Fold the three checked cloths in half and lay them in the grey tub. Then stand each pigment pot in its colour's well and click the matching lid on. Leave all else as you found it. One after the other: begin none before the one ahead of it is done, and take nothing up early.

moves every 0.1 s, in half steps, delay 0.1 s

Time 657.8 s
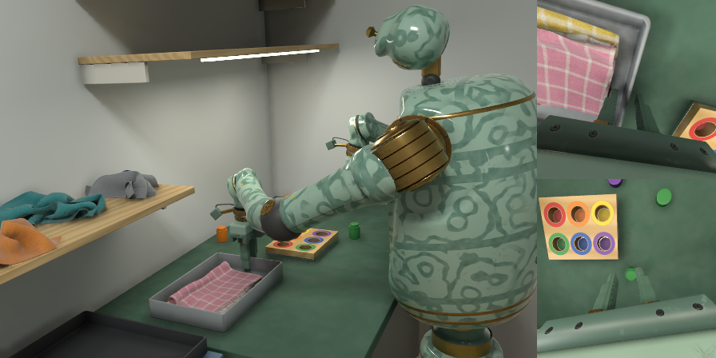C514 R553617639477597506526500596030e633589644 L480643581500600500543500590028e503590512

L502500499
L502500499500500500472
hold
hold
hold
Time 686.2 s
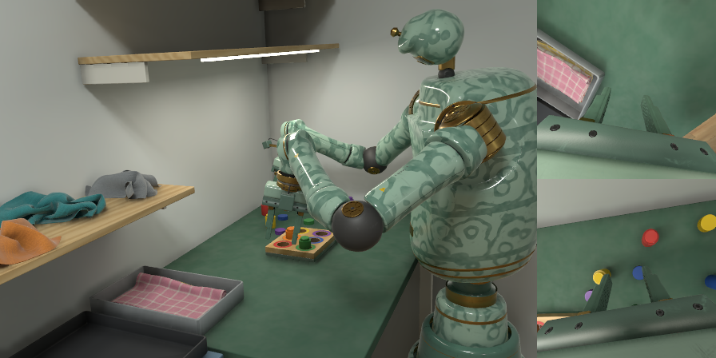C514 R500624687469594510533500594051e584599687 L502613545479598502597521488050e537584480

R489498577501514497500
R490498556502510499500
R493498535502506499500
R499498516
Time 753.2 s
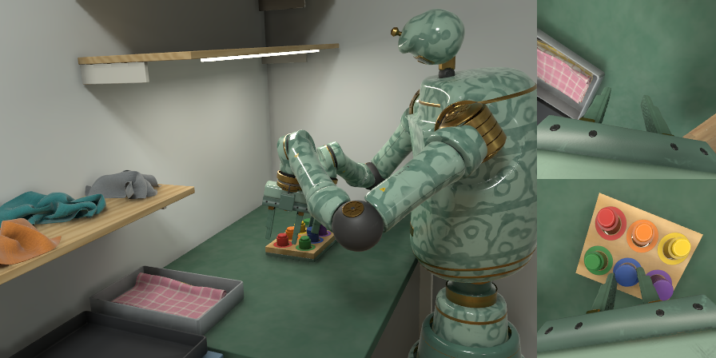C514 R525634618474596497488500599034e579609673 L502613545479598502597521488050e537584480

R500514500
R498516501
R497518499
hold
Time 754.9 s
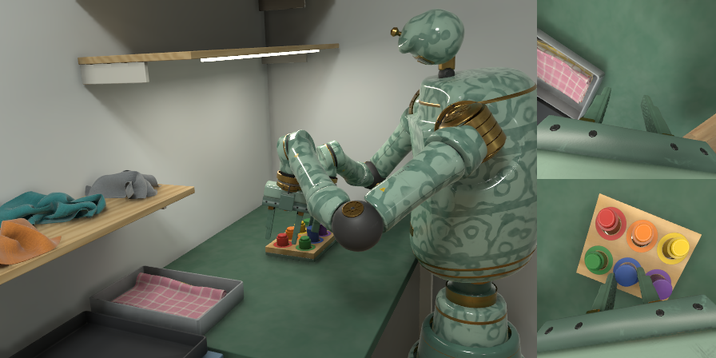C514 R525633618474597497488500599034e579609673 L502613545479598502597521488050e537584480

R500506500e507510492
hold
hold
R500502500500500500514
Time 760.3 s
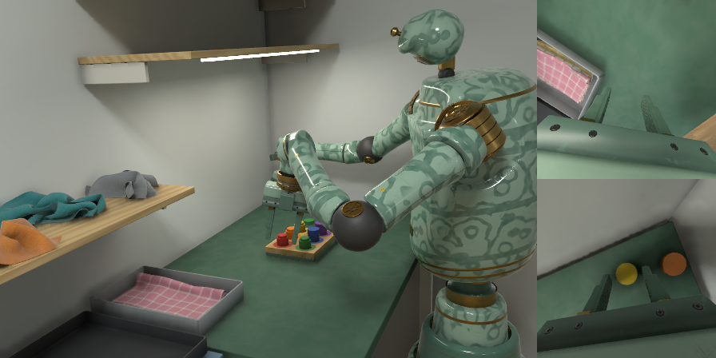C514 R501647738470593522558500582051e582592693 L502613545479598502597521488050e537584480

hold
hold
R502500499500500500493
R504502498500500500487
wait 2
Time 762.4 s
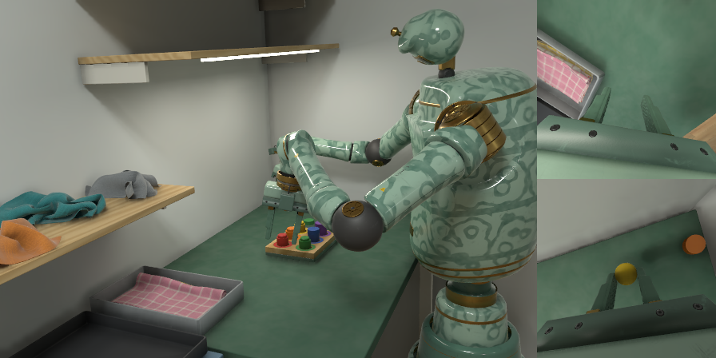C514 R501636720467592519549499587034e589595694 L502613545479598502597521488050e537584480

R509488415497488499500e512518492
R511488414499486498500e508518489
R512488413499486498500
R512488413500488500500
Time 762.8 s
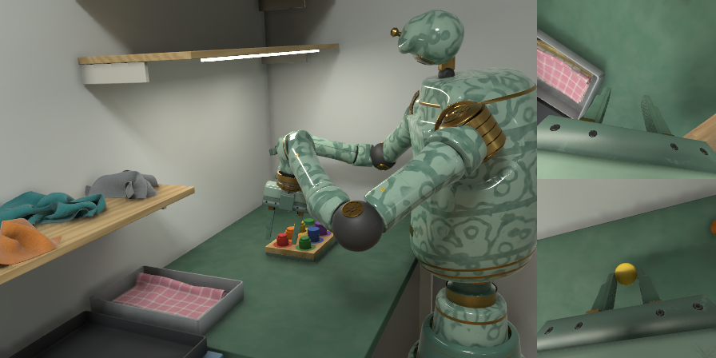C514 R503634704466592516541500591034e593598693 L502613545479598502597521488050e536584480

R512488413498488501500
R512490413497488499500
R515492414499488498500
R518492415499488498500
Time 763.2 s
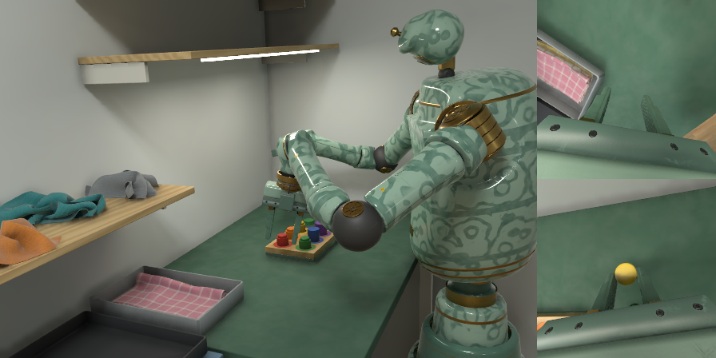C514 R505631683464592512532500595034e593600691 L502613545479598502597521488050e537584480

R519492414499488498500
R520494416499488498500e490516480
R521496418500488500500e488518477
R524498419500490500500e488518477
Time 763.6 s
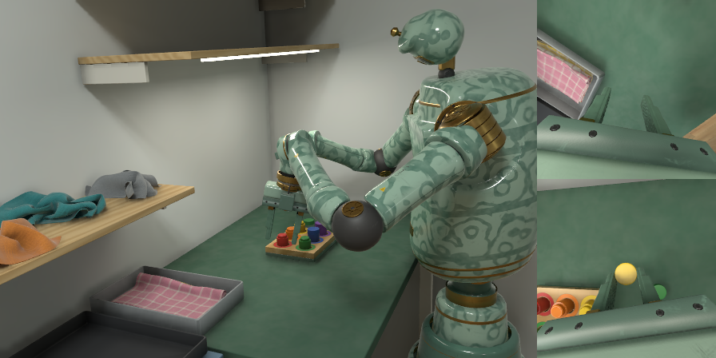C514 R509629666463593510524499597034e591603688 L502613545479598502597521488050e537584480

R527500419499494498500
R527504424
R524506432
R519506453498498501500
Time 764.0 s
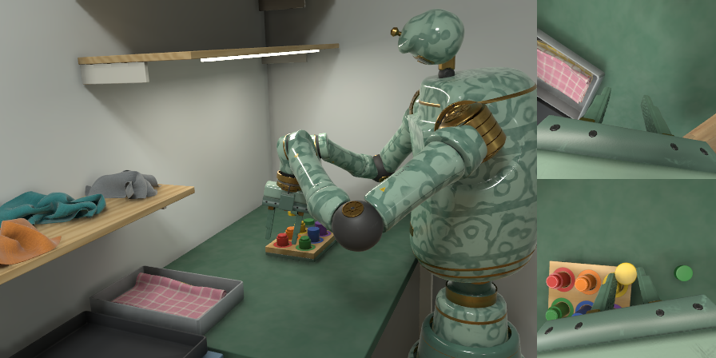C514 R515629647463593508519499598034e588606683 L502613545479598502597521488050e537584480

R512506471
R507504487
R502500495
hold
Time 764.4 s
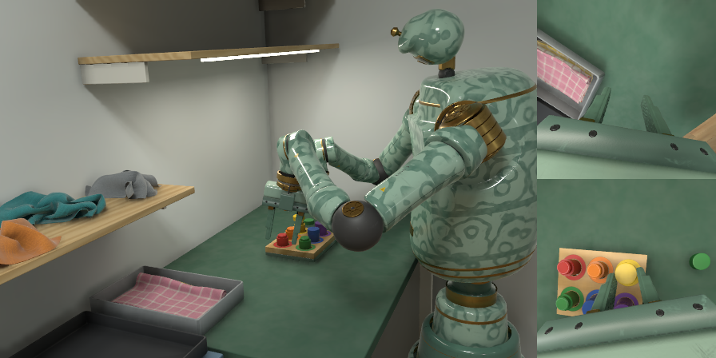C514 R517630639463593507518500598034e587608680 L502613545479598502597521488050e537584480

hold
R503502501
R503504501
R501506502
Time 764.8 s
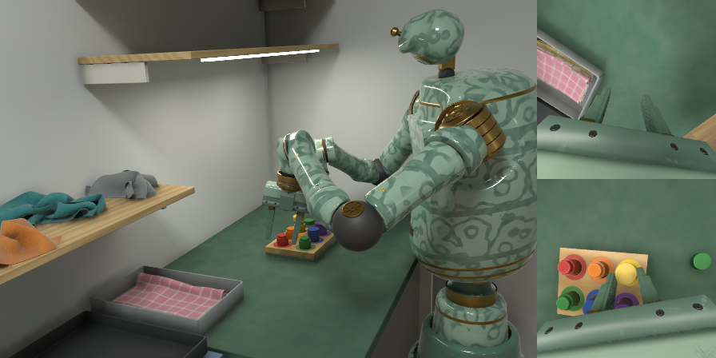C514 R517630639463593506518500598034e587608680 L502613545479598502597521488050e537584480

R500506500
R500508500
R502508499
R502506499
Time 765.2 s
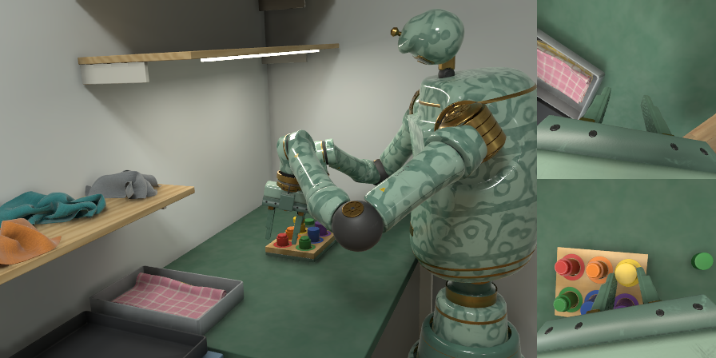C514 R517632639463593507518500598034e588609680 L502613545479598502597521488050e537584480

R500506500
hold
hold
hold
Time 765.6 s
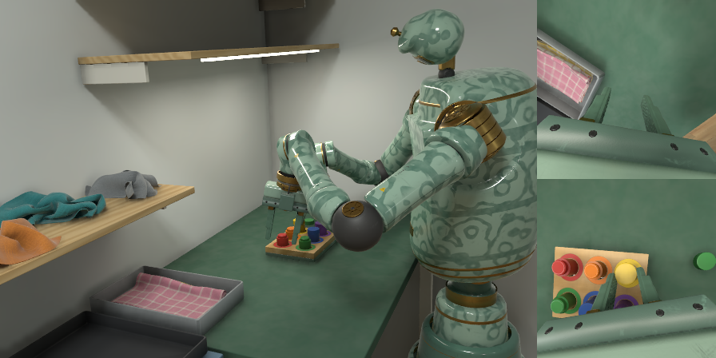C514 R517633639463593507518500598034e589609679 L502613545479598502597521488050e537584480

R501502502
R501504502
R500508500
R500510500
R498512501
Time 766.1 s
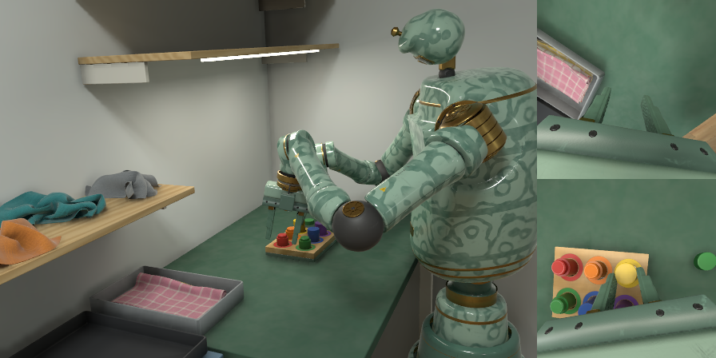C514 R517634639462592506518500598034e589609679 L502613545479598502597521488050e537584480

R499514503
R499518503
R497520504
hold
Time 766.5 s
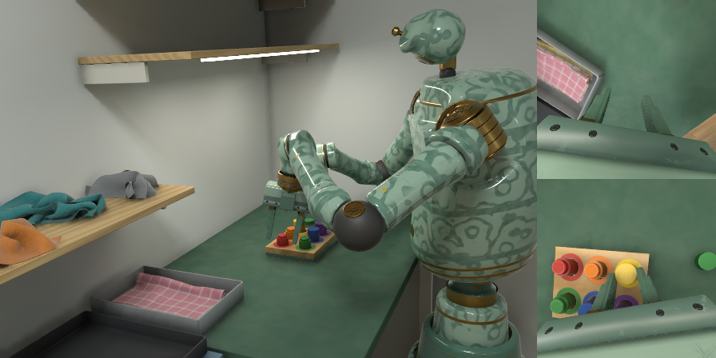C514 R517634639461592506518501598034e590610679 L502613545479598502597521488050e537584480

hold
R499514503
R498510501
R501504502
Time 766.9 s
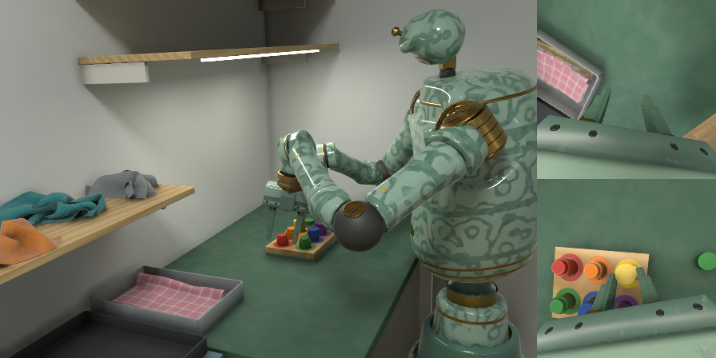C514 R517634639461592506518501598034e590610679 L502613545479598502597521488050e537584480

R501498502
R501494502
R500490500
hold
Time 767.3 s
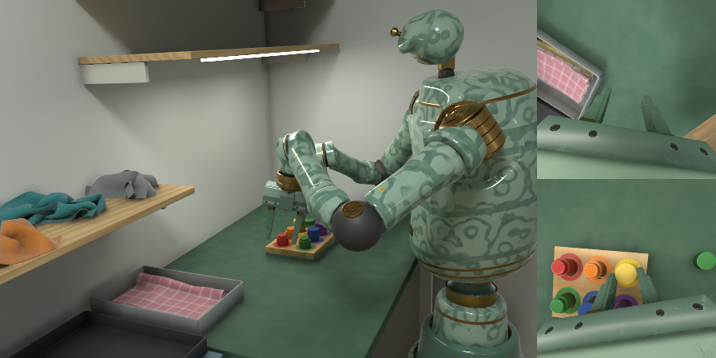C514 R517633639463593506518500598034e589609680 L502613545479598502597521488050e537584480

R500496500
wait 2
R500502500
R500506500
R500506500
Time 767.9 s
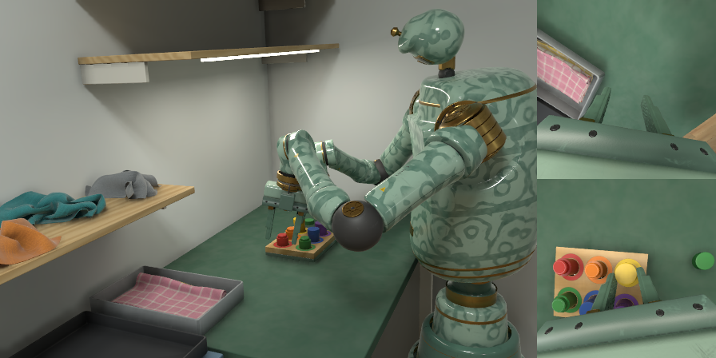C514 R517633639463593506518500598034e588609680 L502613545479598502597521488050e537584480

R500506500e504508494
Re504508494
hold
hold
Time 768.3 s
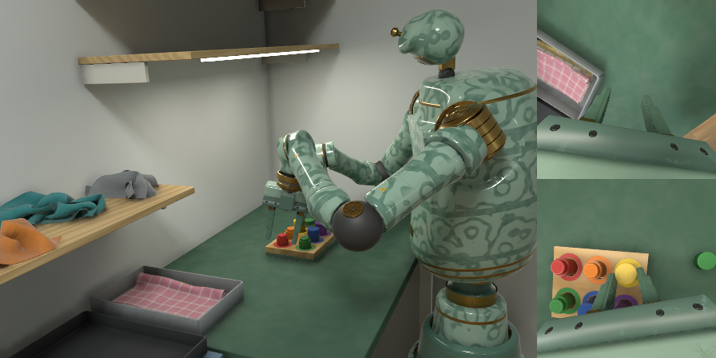C514 R517634639463593507518500598034e589610679 L502613545479598502597521488050e537584480

R500502500500500500514
hold
hold
hold
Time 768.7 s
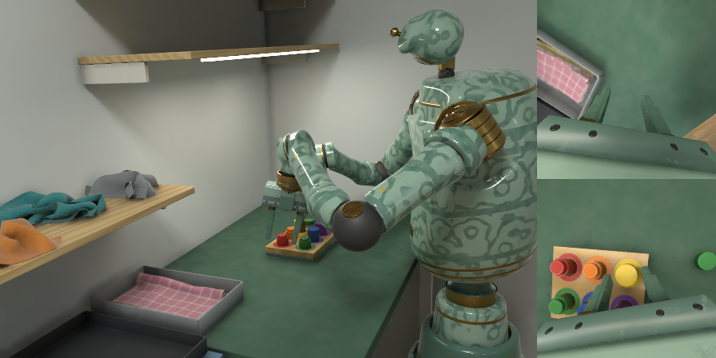C514 R517634639463593507518500598048e589610679 L502613545479598502597521488050e537584480

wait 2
R500492504
R496482509
R486474521501502502500
R475472535501506502503
R466480548502506504500
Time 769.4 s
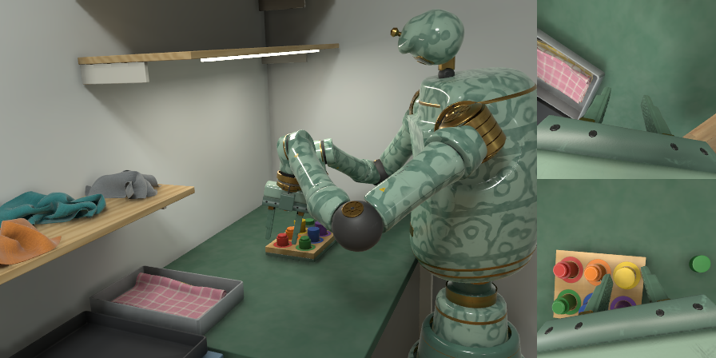C514 R516631641462592507518500598048e588609680 L502613545479598502597521488050e537584480

R460488558501506506500
R457494566502508508500
R460496572502510508500
R468498574501516506500
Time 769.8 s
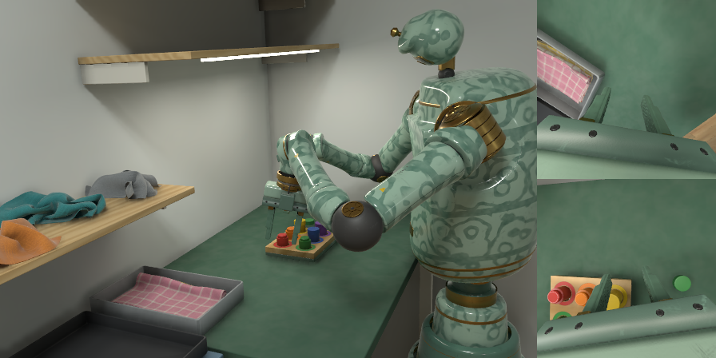C514 R509628652460591509523500597051e587605683 L502613545479598502597521488050e537584480

R477500579503520505500
R488504582503524505500
R496504585502528504500
R498504584502530504500
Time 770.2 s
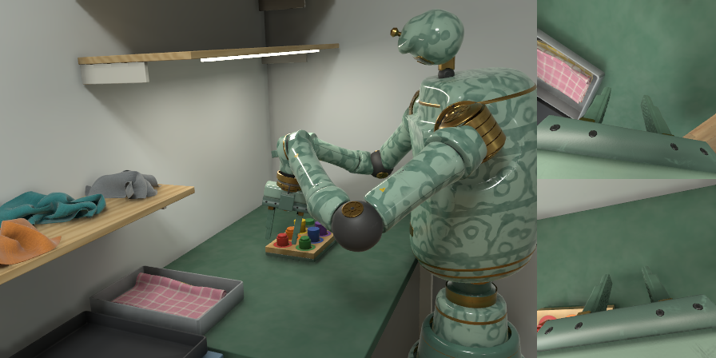C514 R502629671458589517537500593051e589603687 L502613545479598502597521488050e537584480

R500506585502530504500e513496507
R500506585504528503500
R500506585504528503500
R499504583502528504500
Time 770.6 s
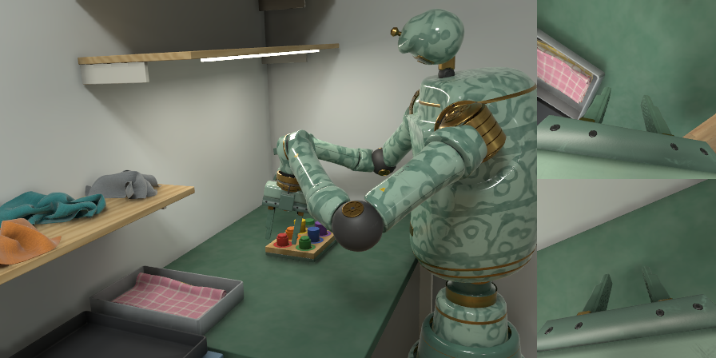C514 R502630688461588526555500584051e591601689 L502613545479598502597521488050e537584480

R500504585502530504500
R504504583504530503500
R507504581504530503500
R513506579502530504500
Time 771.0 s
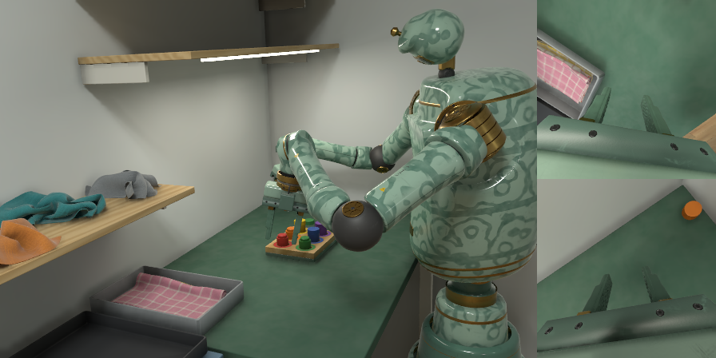C514 R502632709467587536574500567051e591599691 L502613545479598502597521488050e537584480

R516506577501532502500
R518504576500532500500
R521504577500532500500
R523506576501532502500
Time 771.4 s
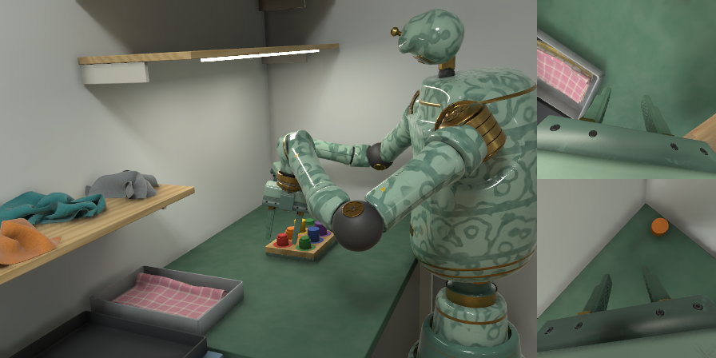C514 R505633726476587543588500548051e589597692 L502613545479598502597521488050e537584480

R523506576503534501500
R521504572502532499500
R519504564500530500500
R514502549501522502500
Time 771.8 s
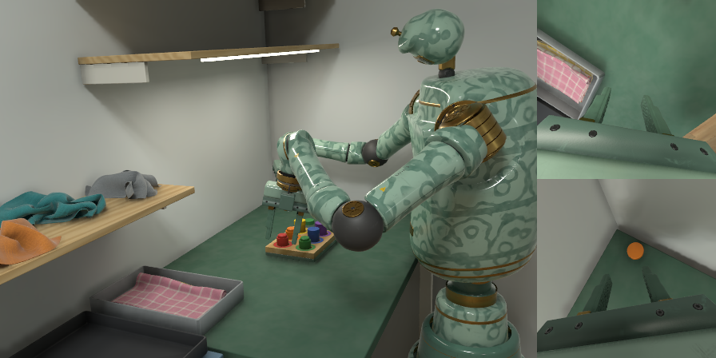C514 R510635743488587548597500525051e585594693 L502613545479598502597521488050e537584480

R509500531502514499500
R505500513502506499500
hold
hold
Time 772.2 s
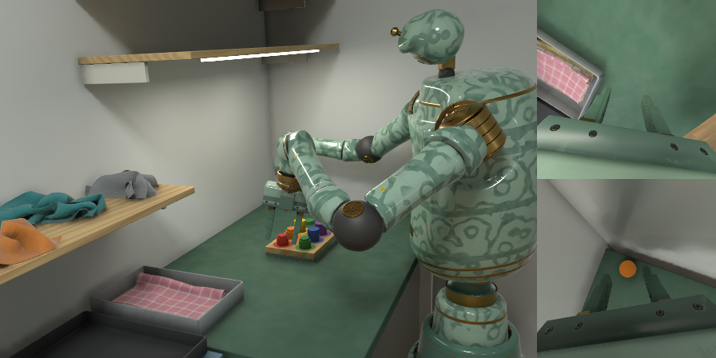C514 R512636750494587549599500513051e581591693 L502613545479598502597521488050e537584480

hold
R501504502
R500510504
R498522505
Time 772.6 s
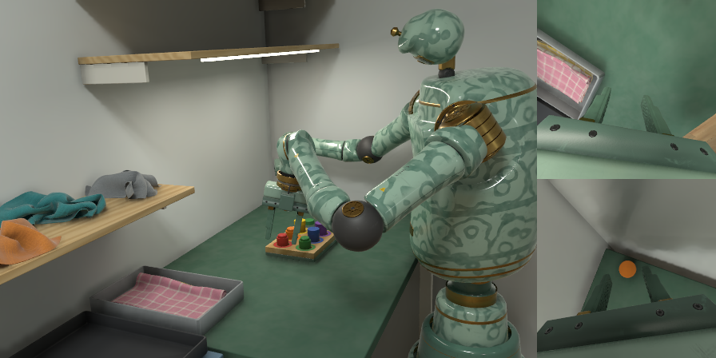C514 R512637751493586550599500513051e582591693 L502613545479598502597521488050e537584480

R499530507
R498534510
R498532510
R499524507
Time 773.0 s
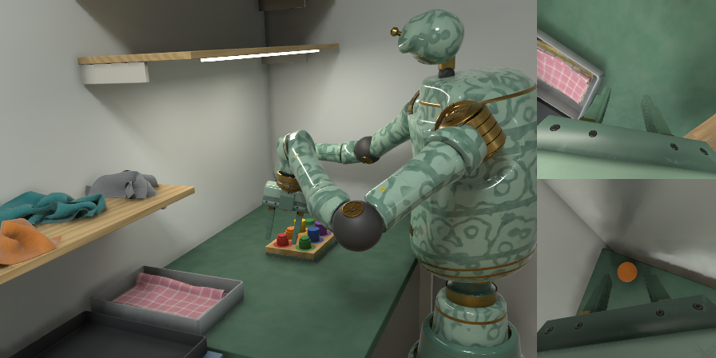C514 R512644752494587550599500513051e580591691 L502613545479598502597521488050e537584480

R500514504
hold
hold
hold
R502500499500500500493
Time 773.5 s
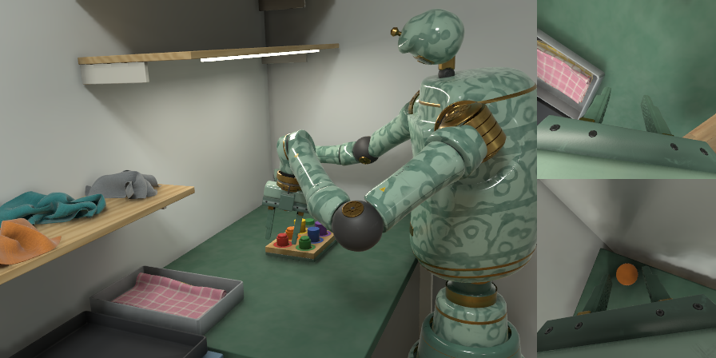C514 R512646753493587550599500514051e578591691 L502613545479598502597521488050e537584480

R502502499500500500487
hold
hold
R500500500500500500462
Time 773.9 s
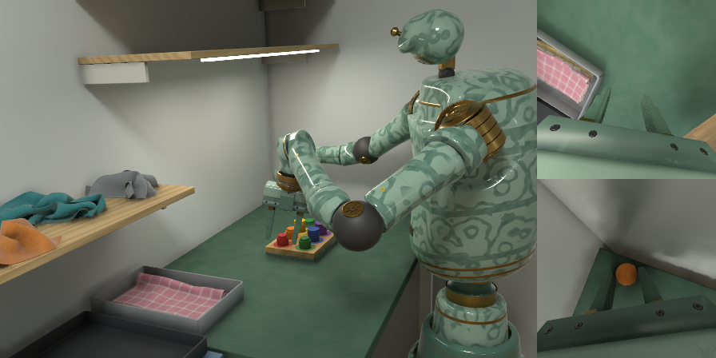C514 R512647753493587550599500514038e578591691 L502613545479598502597521488050e537584480

hold
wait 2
R502498499
hold
hold
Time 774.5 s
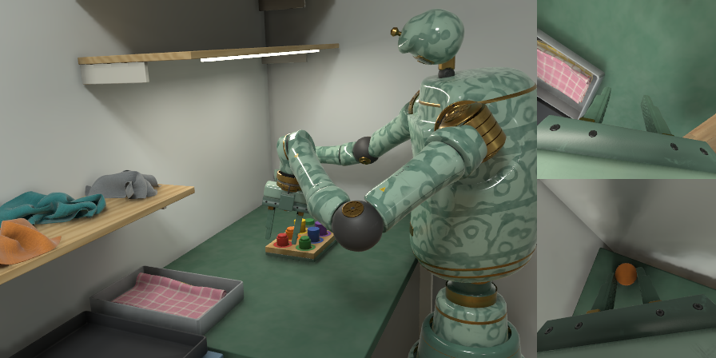C514 R512647753493586550599500514033e578591690 L502613545479598502597521488050e537584480

hold
R499492494
R500482487
R498472470500494500500
R495466454500486500500e535512512
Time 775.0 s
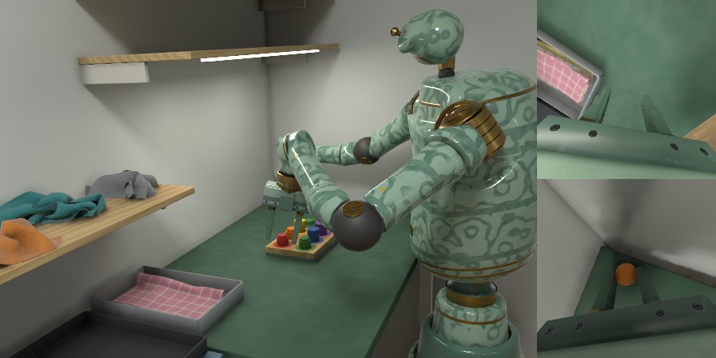C514 R512645752493586550599500514034e579592691 L502613545479598502597521488050e537584480

R494470438500480500500
R493476428497476499500
R492480421497476499500
R492484417500476500500
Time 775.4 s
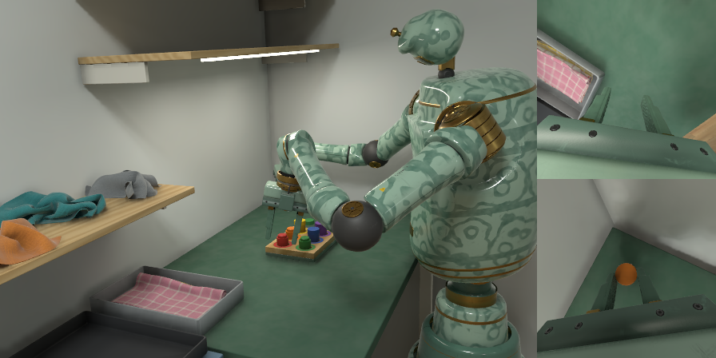C514 R510639739486586548596500527034e587596692 L502613545479598502597521488050e537584480

R491486415500476500500
R491486415499476498500
R491488415499476498500
R490490413499474498500
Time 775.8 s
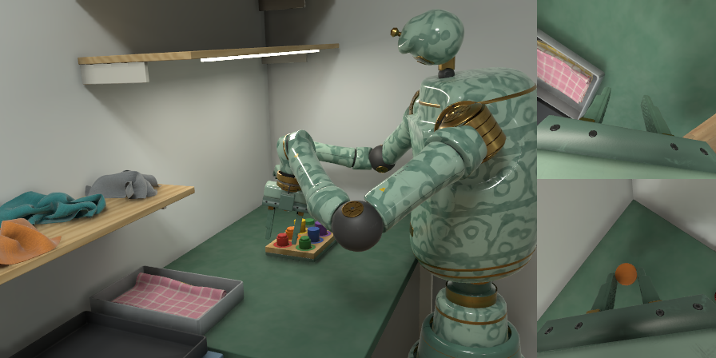C514 R508635721478586545590500544034e591600691 L502613545479598502597521488050e537584480

R490488413500474500500
R493488414500476500500
R494490416497476499500e497508490
R495488415497476499500
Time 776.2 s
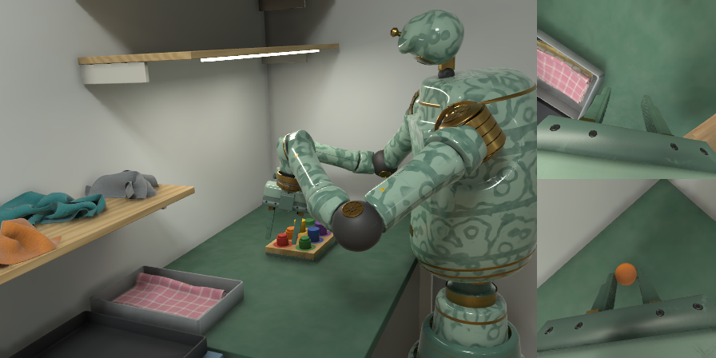C514 R506633705470586541581500559034e592603688 L502613545479598502597521488050e536584480

R497488414500476500500
R500490415500476500500
R504490415500478500500
R508488413499478498500
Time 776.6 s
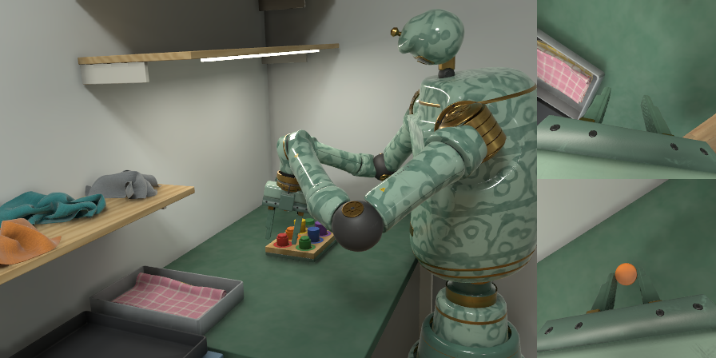C514 R505630686464586535569500572034e591606685 L502613545479598502597521488050e537584480

R509488415499478498500
R507490416500478500500
R508490418500478500500
R509492415500480500500
